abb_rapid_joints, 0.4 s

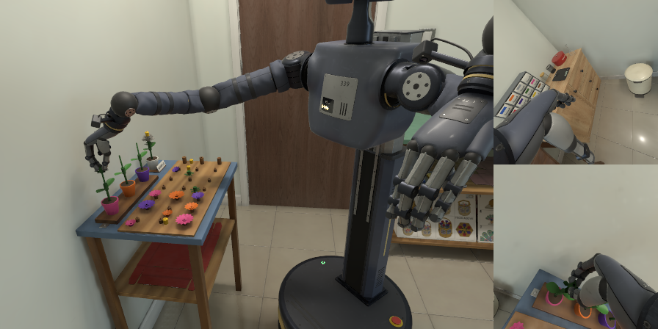R joints 70 33 -54 59 29 -81 66, 734 -374 188, 7 3 -100, 68 -73 3, 5, tips 14 38 124, 24 58 125, 6 58 125, -10 43 56, -22 42 51. L joints 17 74 23 117 78 -100 21, 423 441 360, 0 0 -100, -100 0 0, 96, tips 15 12 123, 21 -106 124, 4 -106 125, -13 -107 122, -28 -104 102. Torso joints 674. Base. Camera 803 624 588, -46 -78 -43, -85 53 -5
T_ROB_R: MoveAbsJ [69.7,33.0,-53.8,59.4,29.0,-81.2,65.8], vmax, fine, tool0;
T_ROB_R: g_MoveTo 5.3;
T_ROB_R: Set_thumb [14.5,37.8,123.9];
T_ROB_R: Set_index [24.1,58.0,124.6];
T_ROB_R: Set_middle [6.3,58.3,124.9];
T_ROB_R: Set_ring [-9.8,43.1,56.2];
T_ROB_R: Set_little [-21.8,41.8,51.3];
T_ROB_L: MoveAbsJ [17.5,73.9,23.4,117.4,77.9,-99.6,20.5], vmax, fine, tool0;
T_ROB_L: g_MoveTo 96.0;
T_ROB_L: Set_thumb [15.0,12.0,123.1];
T_ROB_L: Set_index [21.1,-105.7,124.2];
T_ROB_L: Set_middle [4.0,-106.2,125.3];
T_ROB_L: Set_ring [-12.6,-106.9,121.5];
T_ROB_L: Set_little [-28.2,-104.4,102.2];
Set_torso [674.1];
Set_base [0.0,0.0,0.0];

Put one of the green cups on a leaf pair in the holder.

T_ROB_R: MoveAbsJ [67.3,33.1,-56.1,57.8,29.2,-76.7,67.9], vmax, fine, tool0;
T_ROB_R: g_MoveTo 0.0;
T_ROB_R: Set_thumb [15.6,44.3,122.0];
T_ROB_R: Set_index [23.3,54.3,123.3];
T_ROB_R: Set_middle [6.5,55.0,123.3];
T_ROB_R: Set_ring [-10.0,42.6,55.8];
T_ROB_R: Set_little [-21.1,40.9,52.1];
T_ROB_L: MoveAbsJ [17.5,74.0,23.4,117.3,78.0,-99.6,20.5], vmax, fine, tool0;
Set_base [0.0,-0.1,0.0];
